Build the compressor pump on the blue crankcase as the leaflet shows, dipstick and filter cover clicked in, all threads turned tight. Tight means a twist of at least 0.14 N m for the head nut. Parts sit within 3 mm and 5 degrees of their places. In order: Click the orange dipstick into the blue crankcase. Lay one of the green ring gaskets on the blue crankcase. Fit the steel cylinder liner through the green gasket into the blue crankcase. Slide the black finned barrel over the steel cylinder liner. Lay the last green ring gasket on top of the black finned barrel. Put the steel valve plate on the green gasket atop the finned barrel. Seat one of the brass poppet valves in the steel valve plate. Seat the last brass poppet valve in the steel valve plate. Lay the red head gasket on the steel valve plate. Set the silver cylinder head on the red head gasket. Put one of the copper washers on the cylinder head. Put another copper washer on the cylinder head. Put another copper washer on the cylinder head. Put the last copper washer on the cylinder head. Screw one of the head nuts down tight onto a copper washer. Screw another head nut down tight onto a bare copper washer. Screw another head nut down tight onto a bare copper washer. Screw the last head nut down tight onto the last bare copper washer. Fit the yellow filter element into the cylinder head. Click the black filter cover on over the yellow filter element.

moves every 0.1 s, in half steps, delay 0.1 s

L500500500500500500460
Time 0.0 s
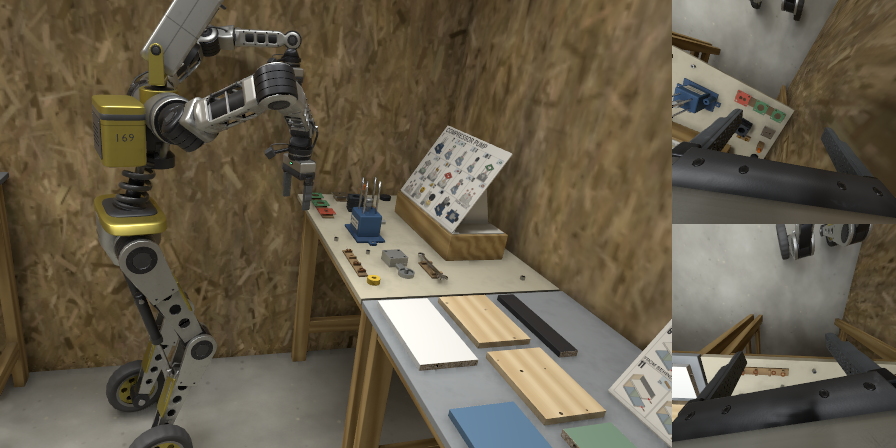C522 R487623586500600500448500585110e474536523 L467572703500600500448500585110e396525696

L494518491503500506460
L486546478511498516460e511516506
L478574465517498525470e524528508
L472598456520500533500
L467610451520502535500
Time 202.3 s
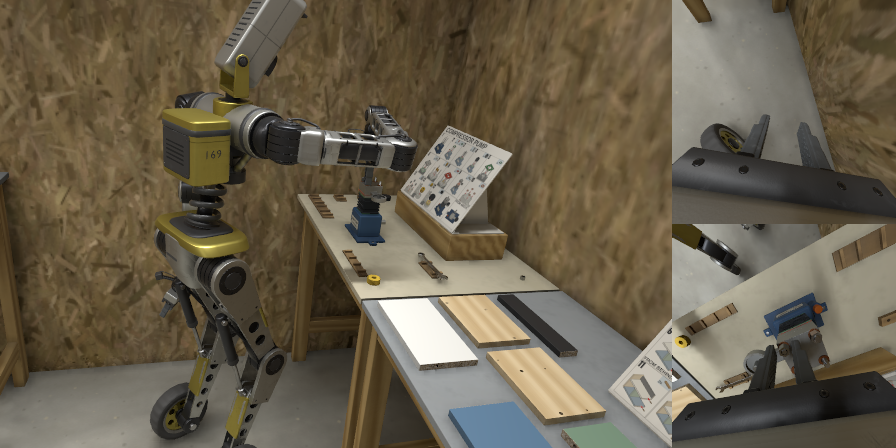C522 R541618637500600500483500599022e552575567 L373763645456589513521496598040e397642645

R500500500500384500500
R500500500500382500500e500492500
R500500500498382500500
R500498500500384500500
R500500500500384500500
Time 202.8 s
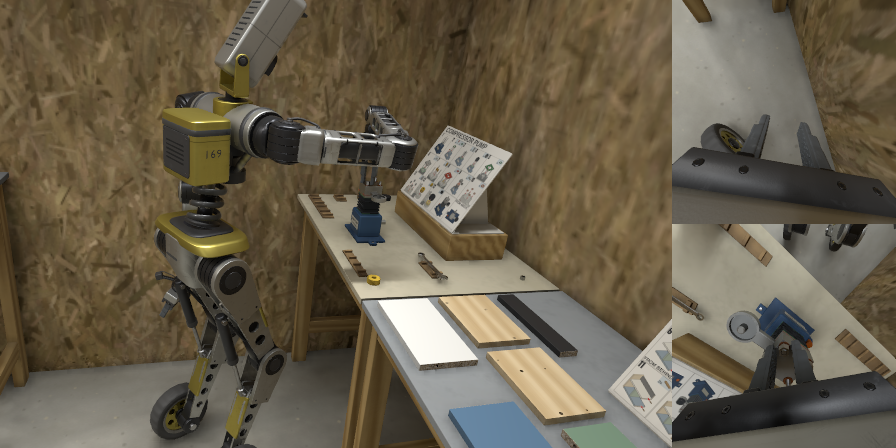C522 R541618637500600500404500527022e552574566 L373763644456589513521496598040e397642644

R500500500500384500500
R500500500500382500500e502492498
R500500500500382500500
R500500500500384500500
R500500500500384500500
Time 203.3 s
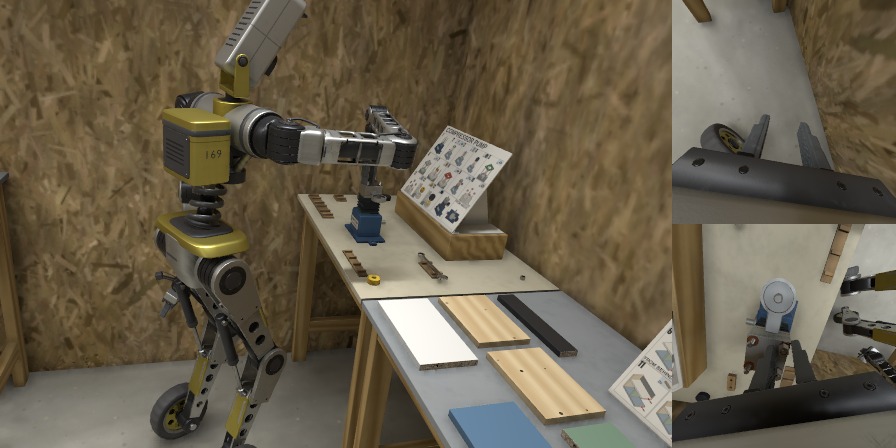C522 R541618637500600500434500425022e552573566 L373763645456589513521496598040e397642644

R500500500500384498500
R500500500500384500500e500494500
R500500500500382500500
R500500500500384500500
R500500500500384500500
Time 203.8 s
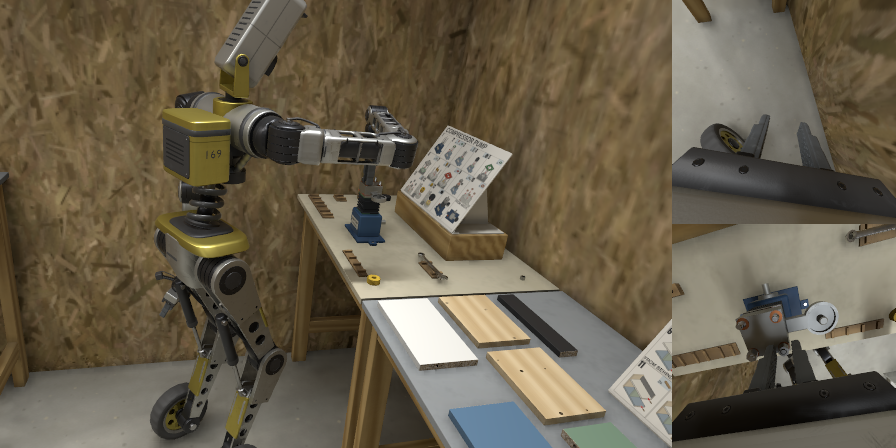C522 R541618637500600500538500408022e552573566 L373763645456589513521496598040e397642644

R500500500500392500500e502494498
R500500500500432500500
hold
hold
hold
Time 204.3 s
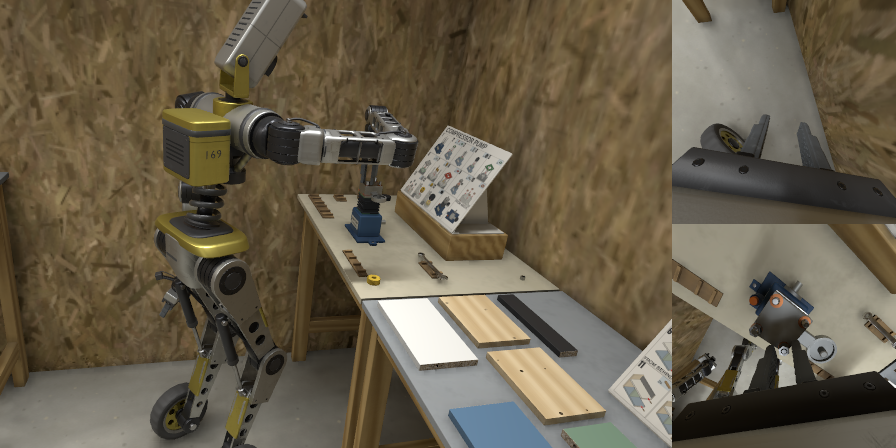C522 R541618637500600500591500458022e552572566 L373763645456589513521496598040e397642644

R500500500500550500478
R500500500500600500500
R500500500500614500500
R500500500500616500500e500498500
R500500500500618500500
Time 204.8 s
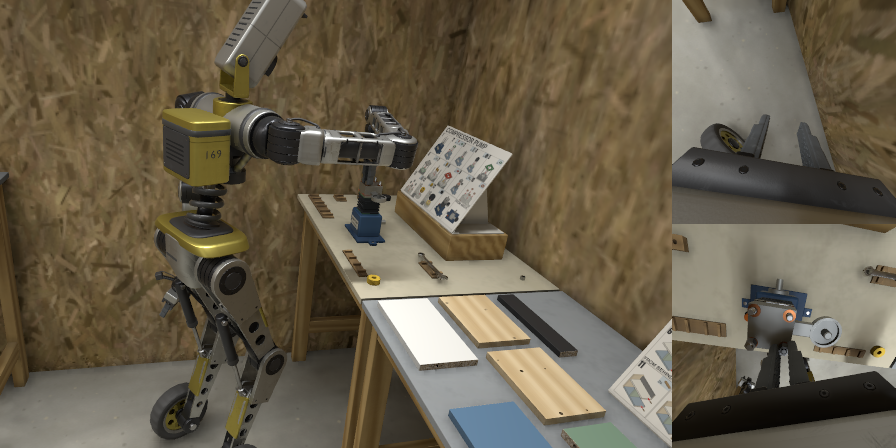C522 R541618637500600500552500414012e552573566 L373763645456589513521496598040e397642644

R500500500500616500500
R500500498500616500500
R500500498500616500500e501498496
R500500498500616500500
R500500498500618500500
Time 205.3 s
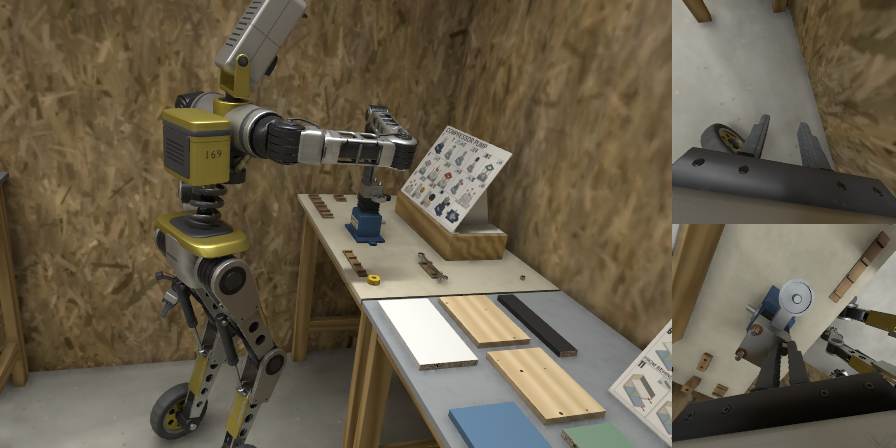C522 R541618637500600500446500416012e552573566 L373763645456589513521496598040e397642644

R500500498500618500500
R500500498500616500500
R500500498498616500500e500498500
R499500496498616500500
R499500496500616500500
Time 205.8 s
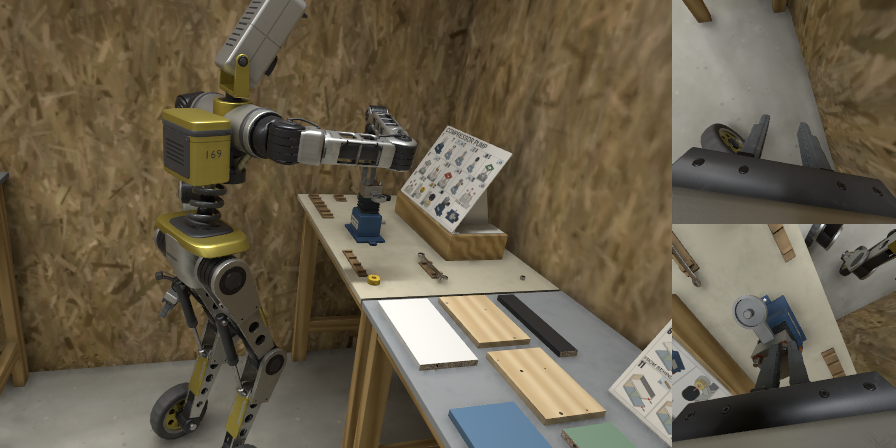C522 R541618637500600500401500513012e552574566 L373763644456589513521496598040e397642644

R497500496500616500500
R497500496500616500500e500500500
R498500498500616502500
R498500498500618502500
R498500498500618502500e500502500
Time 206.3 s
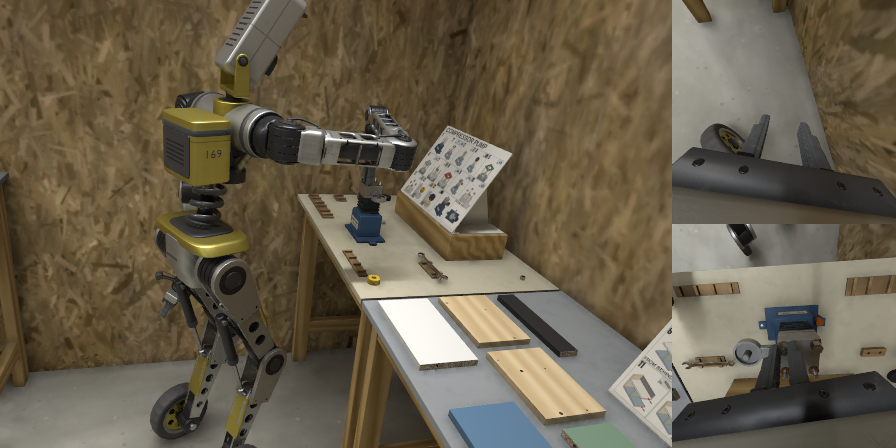C522 R541618637501600500468500595012e552575566 L373763645456589513521496598040e397642644

R498500498500616502500
R498500498500616500500
R498500498500616500500
R498500498500608500500e500500500
R498500498500566500500
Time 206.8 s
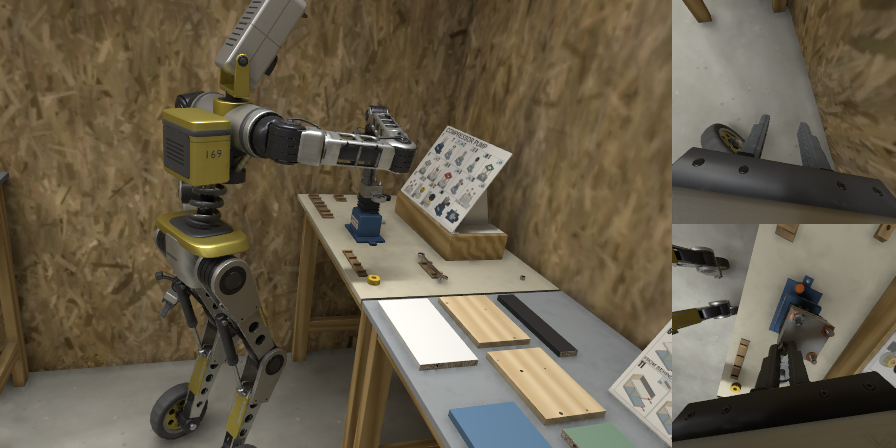C522 R541618637500600500571500570012e551576567 L373763644456589513521496598040e397642644

R498500500500522500500
hold
hold
R498500500500450500510
R498500500500400502500
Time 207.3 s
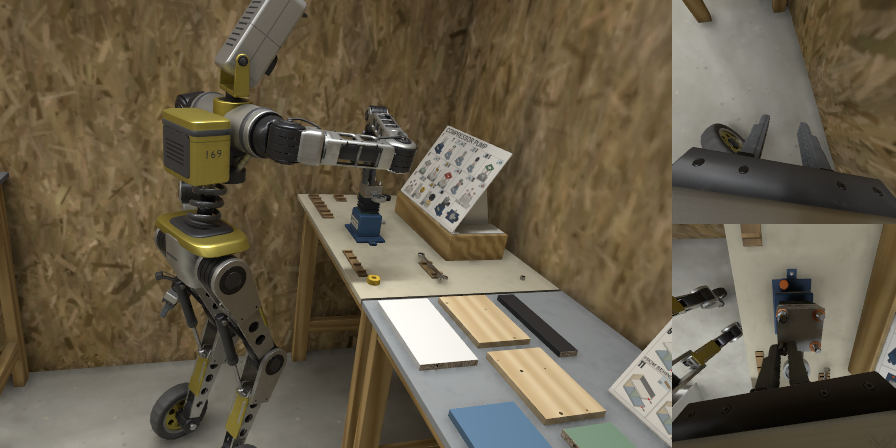C522 R541618637500600500589500546012e551576567 L373763644456589513521496598040e397642644

R500500500500384500500
R502500500500384500500e502492498
R500500500500384500500
R500500500500384500500
R500500500500384500500
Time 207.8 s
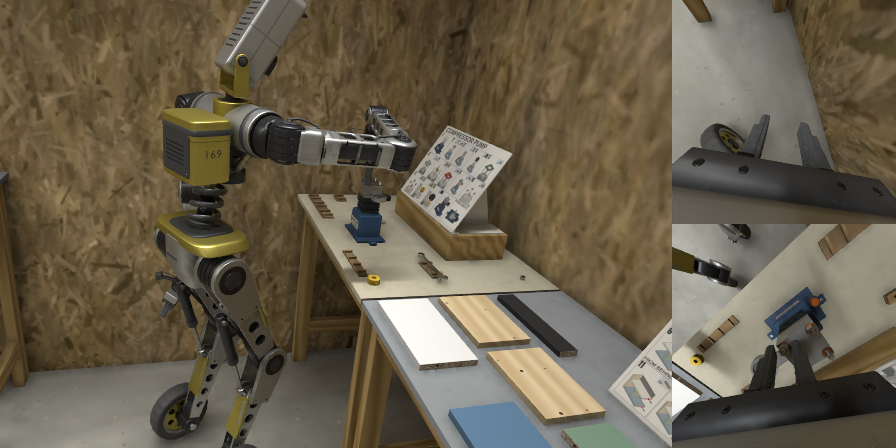C522 R541618637500600500505500600022e551575567 L373763645456589513521496598040e397642644

R500500500500384500500e500494500
R500500500500382500500
R500500500500382500500
R500500500500384500500
R500500500500384500500e500496502
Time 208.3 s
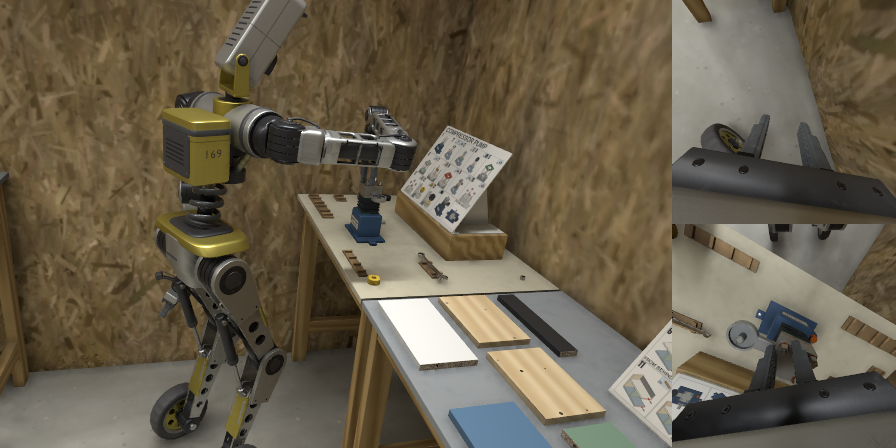C522 R541618637500600500412500548022e552574566 L373763644456589513521496598040e397642644

R500500500500384500500
R500500500500384500500
R500500500500382500500e500494500
R500500500500382500500
R500500500500384500500
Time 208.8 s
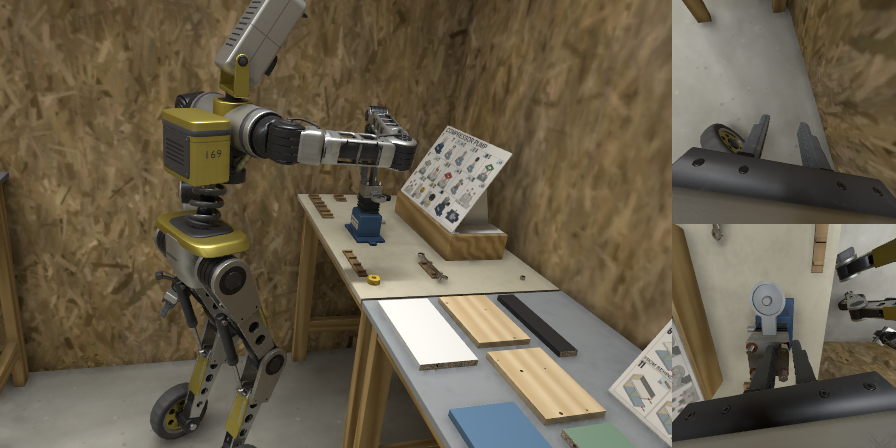C522 R541618637500600500419500442022e552574566 L373763645456589513521496598040e397642644

R500500500500384500500
R500500500500384500500e502492498
R500500500500384500500
R500500500502382500500
R500500500502382500500
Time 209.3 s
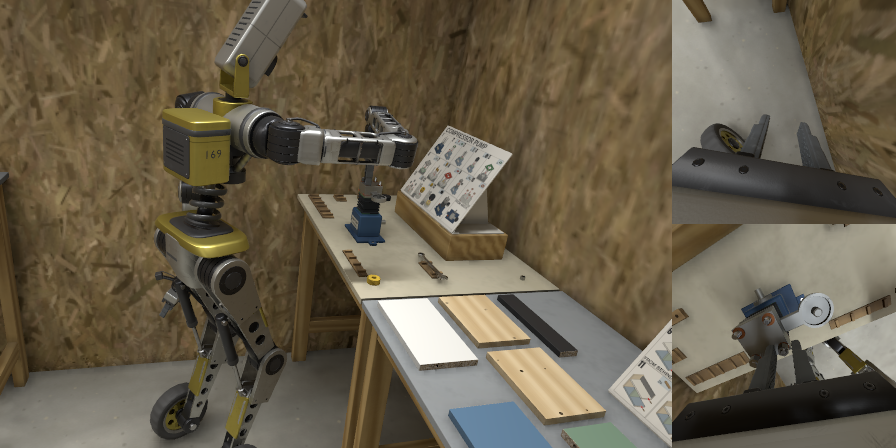C522 R541618637500600500516500401022e552573566 L373763645456589513521496598040e397642644

R500500500500384500500
R500500500500392500500e500494500
R500500500500432500500
hold
hold
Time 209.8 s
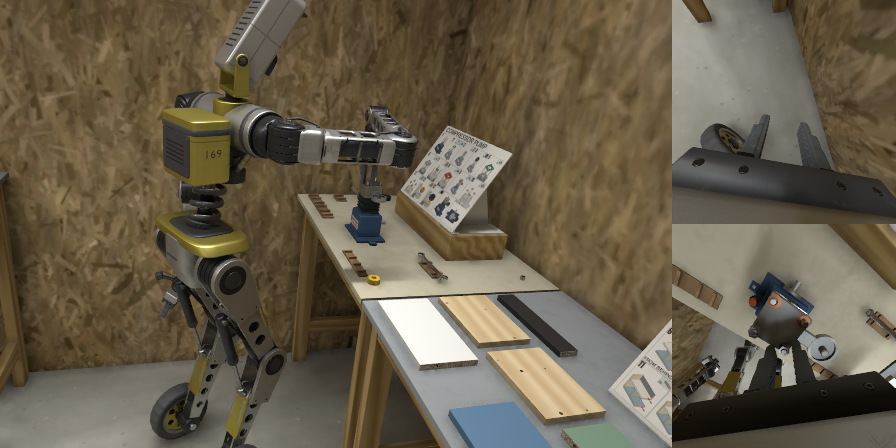C522 R541618637500600500590500457022e552572566 L373763645456589513521496598040e397642644

hold
R500500500500550500478
R500500500500600500500
R500500500500616500500
R500500500500616500500e500498500
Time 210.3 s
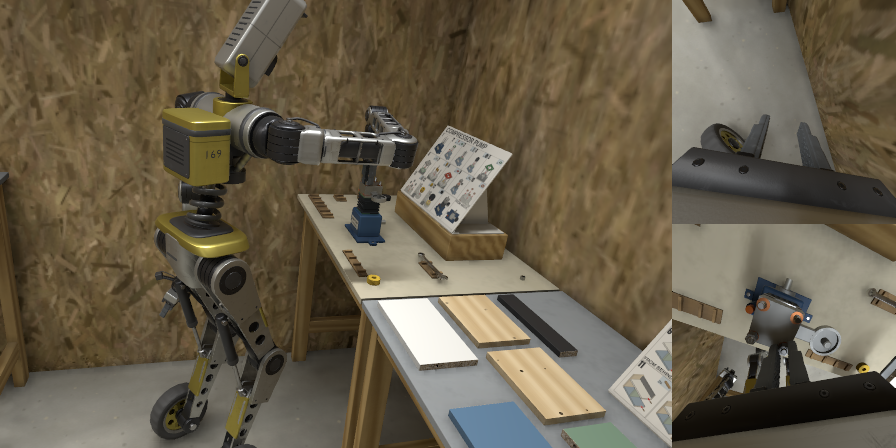C522 R541618637500600500569500428012e552573566 L373763644456589513521496598040e397642644

R500500500500616500500
R500500500500612500500
R500500500500584500500
R500500498500554500500
R500500498500540500500
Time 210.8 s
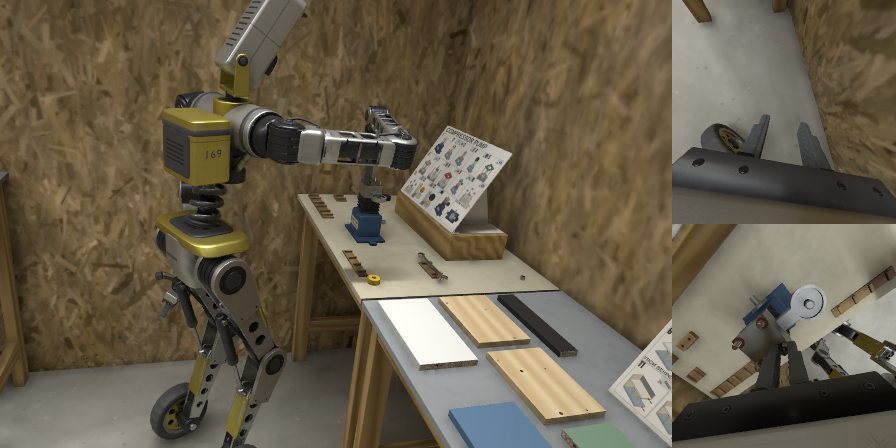C522 R541618637500600500476500403012e552574566 L373763644456589513521496598040e397642644

R500500498498538500500
R500500498498538500500e500494500
R500500498500538500500
R500500498500538500500
R500500498500538500500
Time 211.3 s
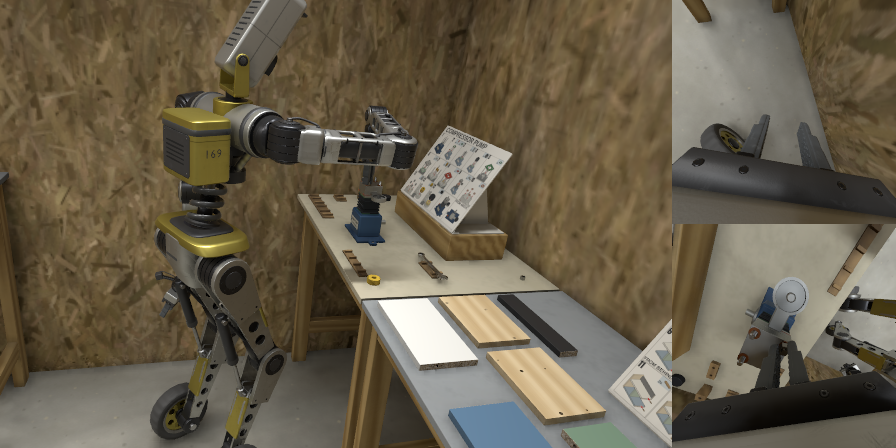C522 R541618637500600500441500419012e552573566 L373763645456589513521496598040e397642644

R500500498498538500500
R500500498498538500500
R500500498500540500500
R500500498500544500500
R499500496500570500500
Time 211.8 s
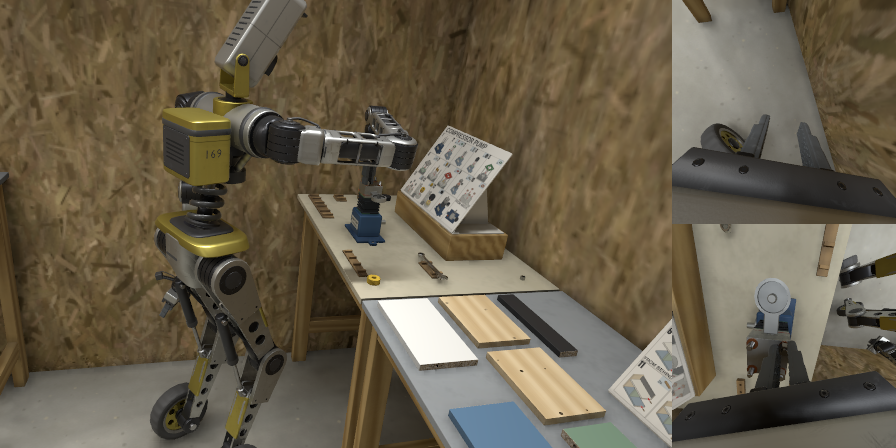C522 R541618637500600500416500446012e552574566 L373763644456589513521496598040e397642643

R499500496500600500500e502498498
R499500496498614500500
R499500496498612500500
R499500496498584500500
R497500496498554502500
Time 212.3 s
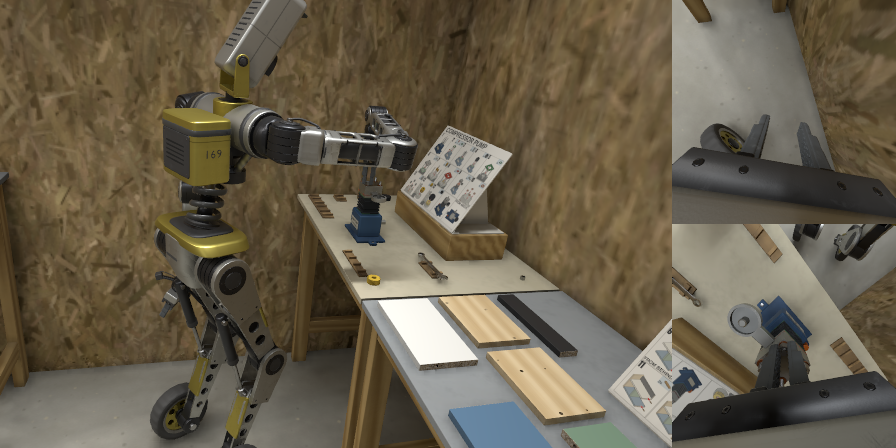C522 R541619637501600500406500533012e552574566 L373763645456589513521496598040e397642644

R497500496500540502500
R497500496500538500500e502492498
R497500496498538500500
R497500496498538500500
R497500496498538502500
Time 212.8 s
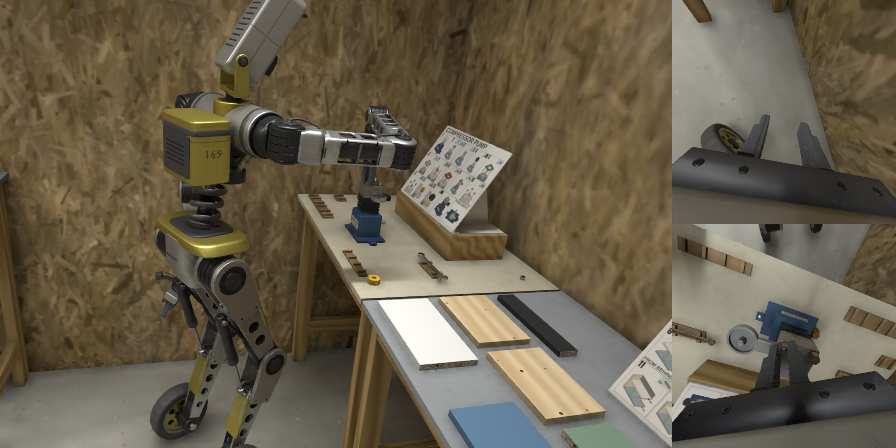C522 R541619637501600500429500570012e552574566 L373763645456589513521496598040e397642644

R497500496498538502500
R500500500500492500500
hold
hold
hold
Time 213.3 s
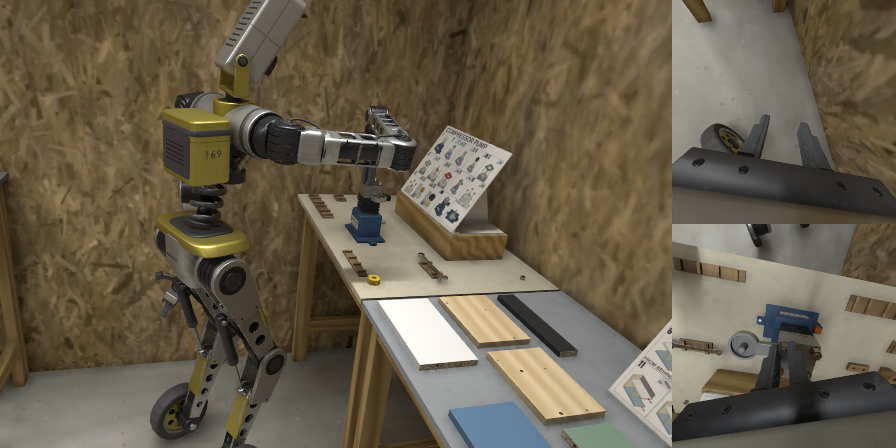C522 R541619637500600500437500578012e552574567 L373763645456589513521496598040e397642644

hold
R500500498500524500500
R500500498500550500500
R500500498500560500500
R500500498500556500500
R500500498500536500500
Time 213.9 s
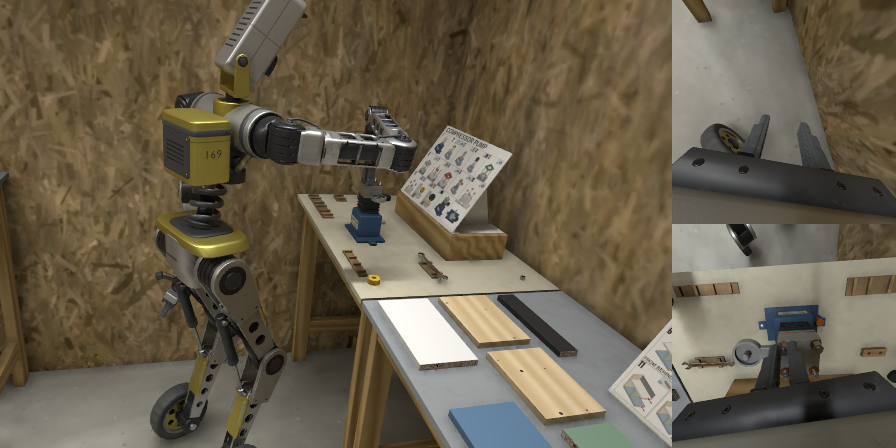C522 R541619637501600500463500593012e552575567 L373763645456589513521496598040e397642644

hold
hold
R500500498500526500500e501494496
R500500498500546500500
R500500498500534500500
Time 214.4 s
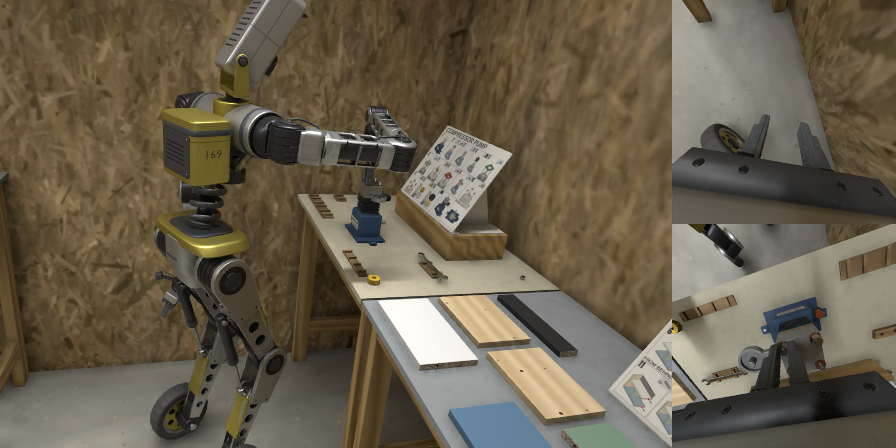C522 R541619637501600500484500599012e552575566 L373763645456589513521496598040e397642644

hold
hold
R500500498498528500500
R500500498498548500500
R500500498500536500500
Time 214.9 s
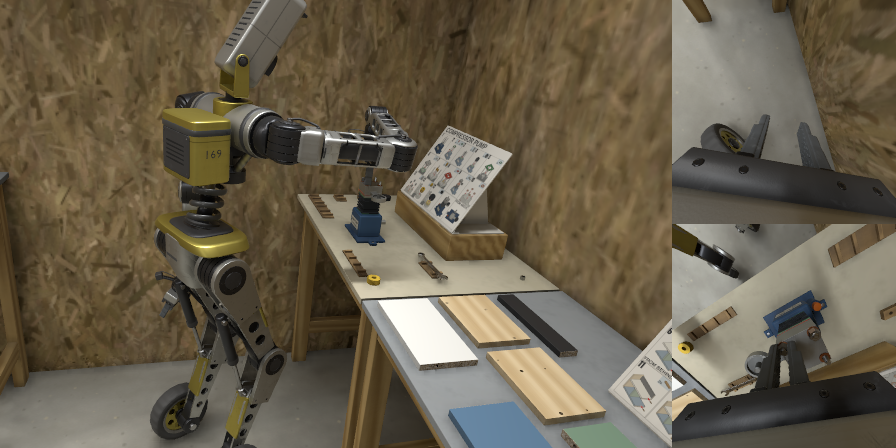C522 R541619637501600500506500600012e551575567 L373763644456589513521496598040e397642644

hold
hold
R500500498500528500500
R499500496500548500500
R501500496500536500500
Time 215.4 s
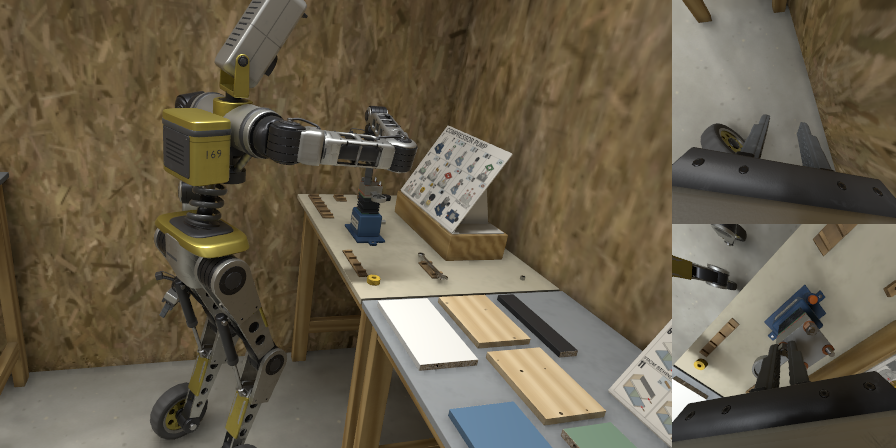C522 R541619637500600500527500596012e551575567 L373763645456589513521496598040e397642644

R501500496498516500500
hold
hold
R500500500500500500500
hold
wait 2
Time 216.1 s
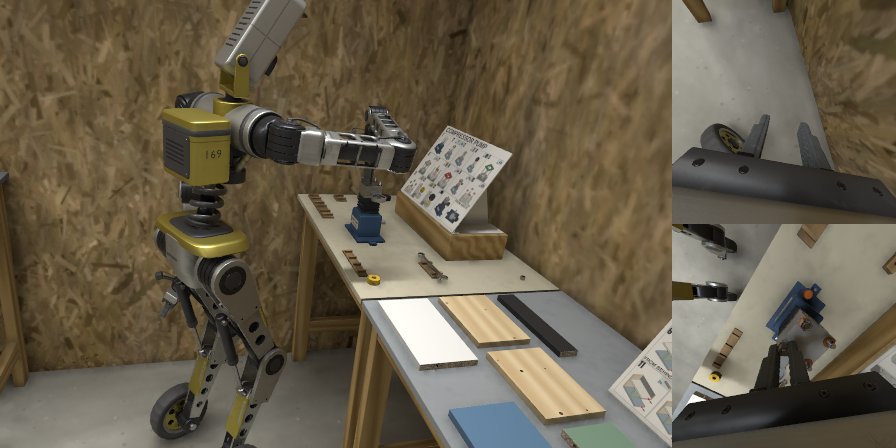C522 R541619637500600500541500591013e551576567 L373763645456589513521496598040e397642644

R500500498500500500513 L479494520503500504500
R500494498 L461488541507500505500
R500470500 L457486546507500507500
R500440500 L466488537505500505500
R500410500500498500500e497428509 L479494520503500504500
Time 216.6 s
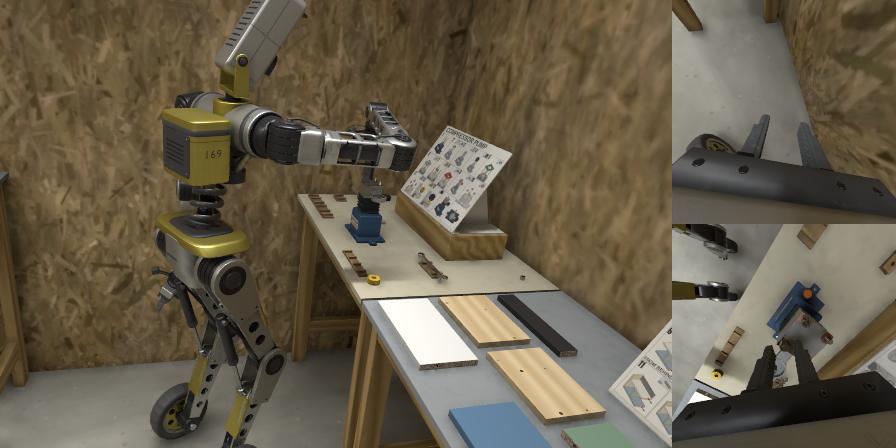C522 R541614637500600500541500591026e551575567 L366761652453586517521493597040e395641647

R498394500e493402505 L493498507
R498404500e489414504
R500434500e490444500
R502466500
hold
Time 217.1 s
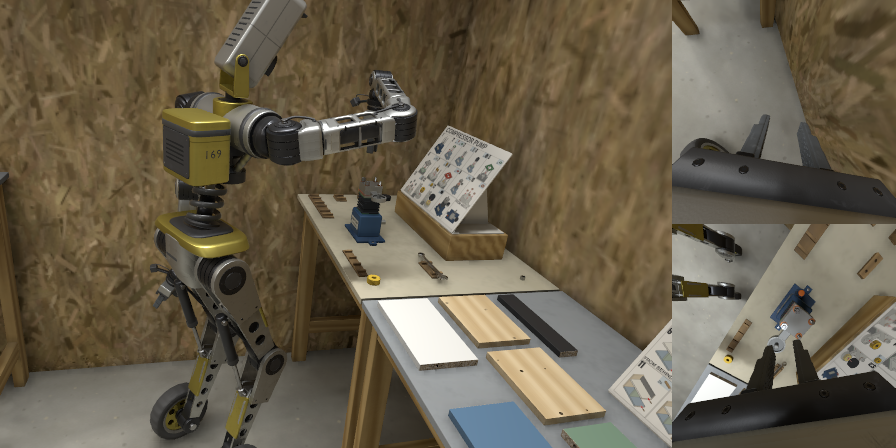C522 R541591637500600500540500592026e550555568 L364760654452586518521492597040e394641648

hold
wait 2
B500500501
B500500508
B500500520
R498500502 L500500498 B500500534
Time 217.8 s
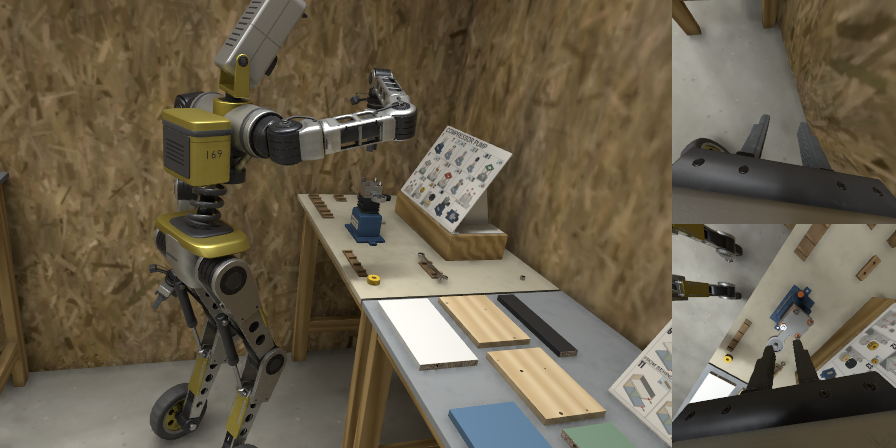C522 R540591639500600500539500592026e549554569 L363760653452586517520492598040e393641647

B500500547
R498500502 L498500500 B500500558
B500500566
L498500498 B500500570
B500500571
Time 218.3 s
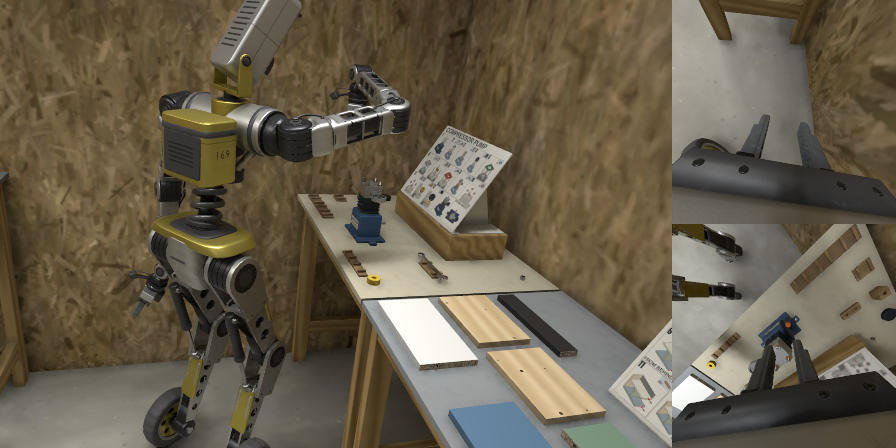C522 R524591660500600500518500598026e548554591 L348760636449586506499492600040e380641638

B500500569
B500500565
B500500558
B500500548
L500500502 B500500535
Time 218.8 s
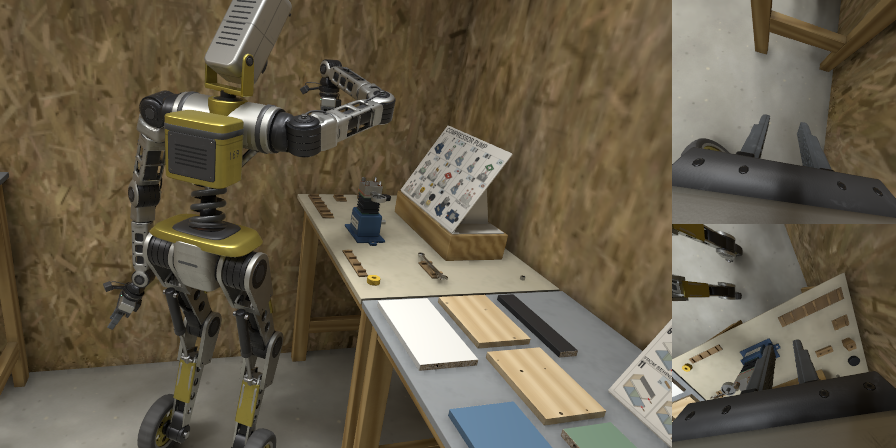C522 R501591680500600500494500600026e541554620 L336760613449586494474492596040e366641623

B500500521
L502500502 B501500507
R502500498 B508500496
B521500487
R503502504 L500500502 B535499479
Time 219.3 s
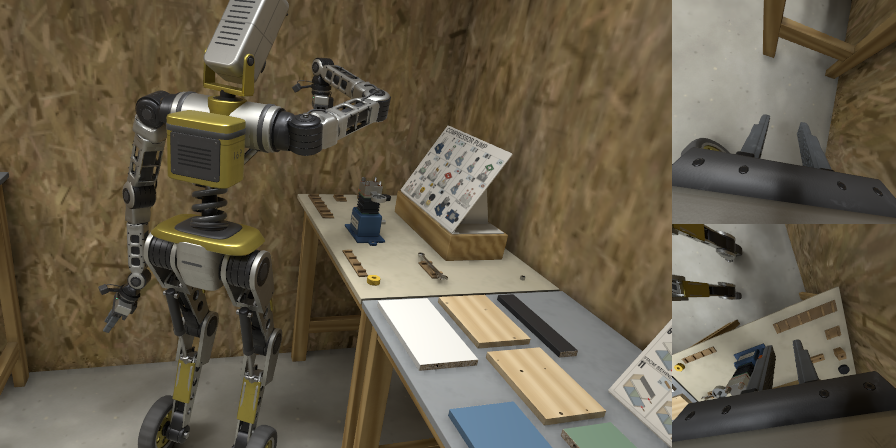C522 R497590684501600501489500599026e538554629 L335760612450586492470492595040e363641619

B546499473
R504502501 B554499469
B558498466
B559498465
B556498466
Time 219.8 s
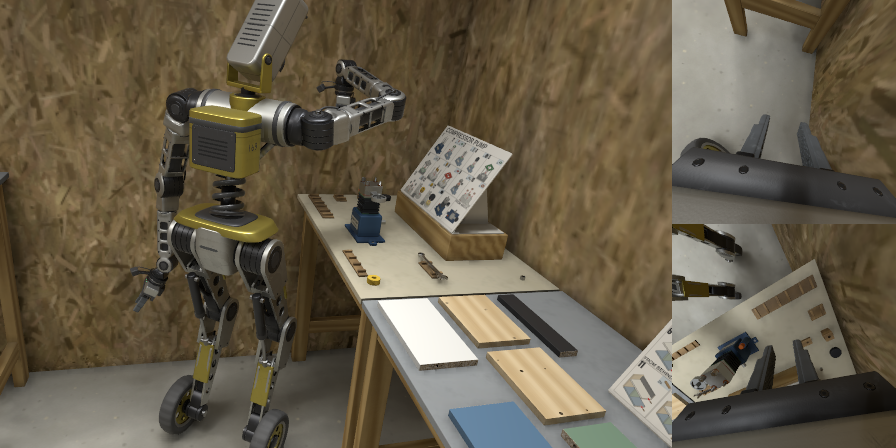C522 R518591703500600500501500600026e552554641 L349760649449586497481492598040e377641651

L500500500 B550498469
B541499475
B530500482
R496498499 B516500490
hold
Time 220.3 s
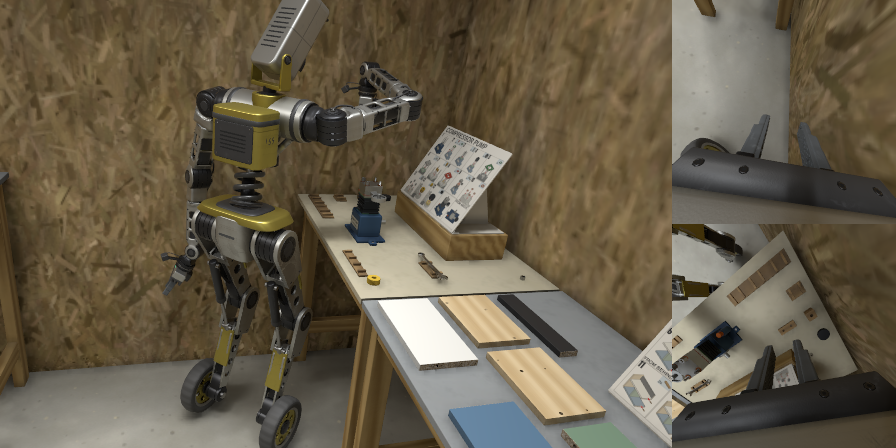C522 R538591717500600500511500599026e566554652 L364760679449586502491492599040e393641681

hold
hold
L500500500
hold
hold
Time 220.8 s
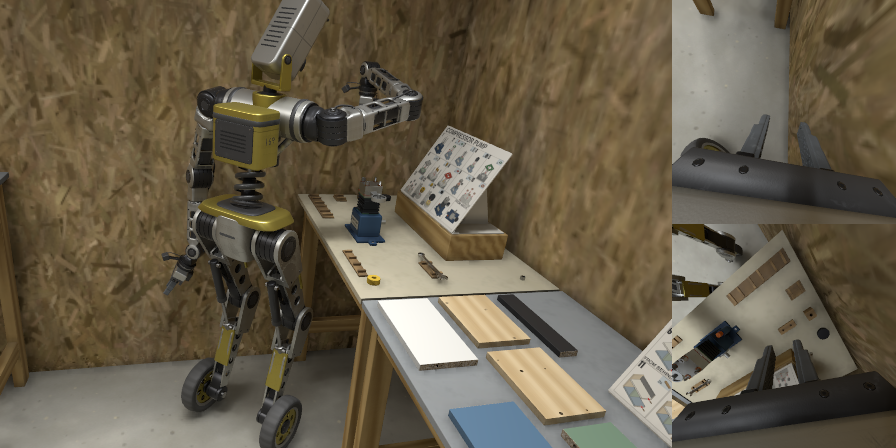C522 R538591716500600500511500599026e567554653 L364760679449586502491492599040e394641682

hold
R500508500e500508500 L500508500e500508500
R500524500e500524500 L500524500e500524500
R500540500e500538500 L500540498e505540493
R500550500e502546500 L500550500e514550477
R500548500e502546500 L500550500e516550473
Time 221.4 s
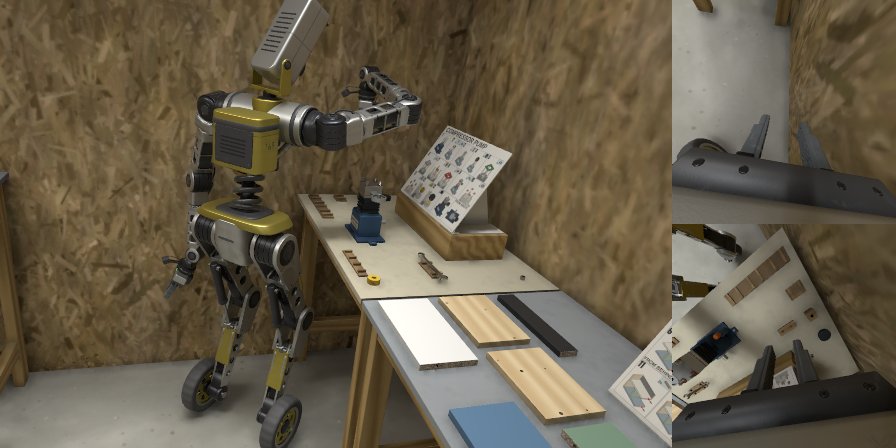C522 R538596716500600500511500599026e567559653 L364765679449586502491492599040e395646681

R500542500e500542500 L500544500e508544486
R500536500e500538500 L500536500e494536511
R500524500e498530500 L502524500e478524536
Le483510527
hold
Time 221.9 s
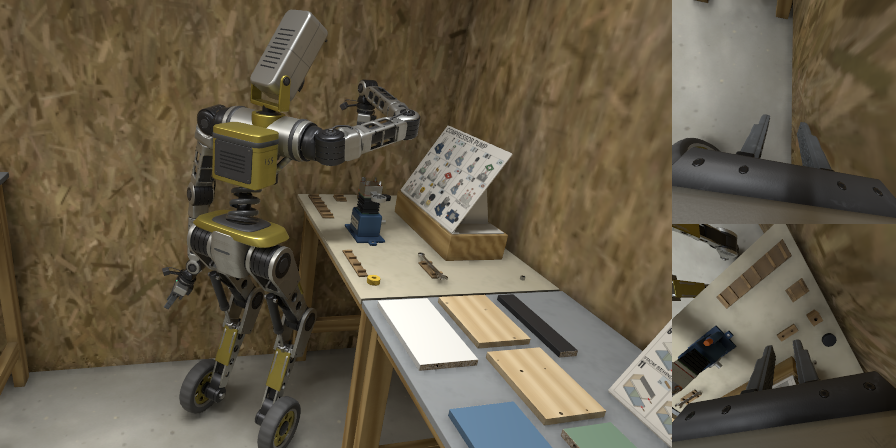C522 R538607716500600500511500599026e567570653 L364776679449586502491492599040e395657681

R500500500 L500500500
hold
hold
R521518504499500496494
R542538509499502492500
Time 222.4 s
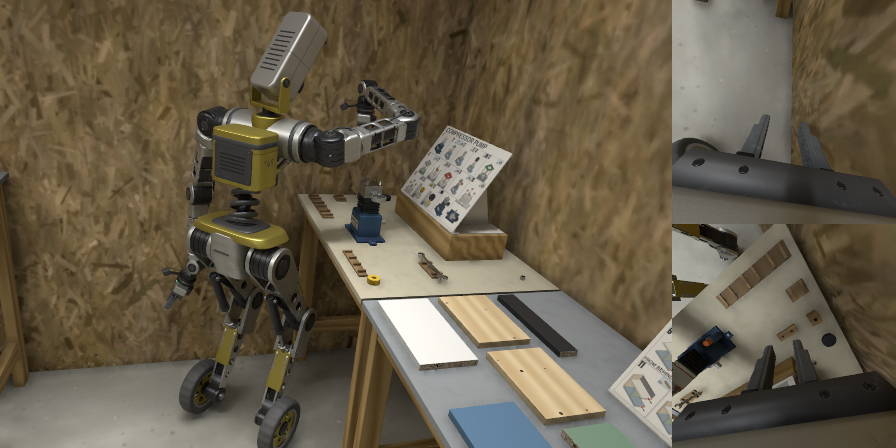C522 R538607716500600500511500599026e567571653 L364776679449586502491492599040e394657682

R564556515498502490500
R576566519500502486500
R585574520499504484500
R587574519499504484500
R587574519497504484500
